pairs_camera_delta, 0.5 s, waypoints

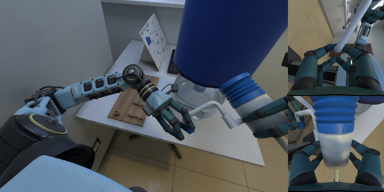R 276 53 295, -10 46 88, 92 -30 26, 63, tips 18 -40 130, 19 39 131, -19 39 131, -19 -39 131. L 109 96 358, 63 71 -32, 6 -45 -89, 13, tips 19 16 129, 19 -13 131, -19 -5 130, -19 5 130. Base. Head 35 48. Camera 1311, 0 -67 -74

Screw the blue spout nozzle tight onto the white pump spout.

R: position x=-1 y=+0 z=+0 rotation rx=+0.0 ry=+0.2 rz=-0.2 grip=-15 thumb thumb_x=+0 thumb_y=+35 thumb_z=-10 index index_x=+4 index_y=-53 index_z=-23 middle middle_x=+4 middle_y=-52 middle_z=-23 ring ring_x=+4 ring_y=+52 ring_z=-23 | L: position x=+5 y=-7 z=-10 rotation rx=-14.1 ry=-30.4 rz=+13.9 grip=-13 thumb thumb_x=+0 thumb_y=-18 thumb_z=-8 index index_x=+0 index_y=+30 index_z=-18 middle middle_x=+0 middle_y=+26 middle_z=-19 ring ring_x=+0 ring_y=-28 ring_z=-19 | base forward=+0 left=+0 turn_left=+0.0
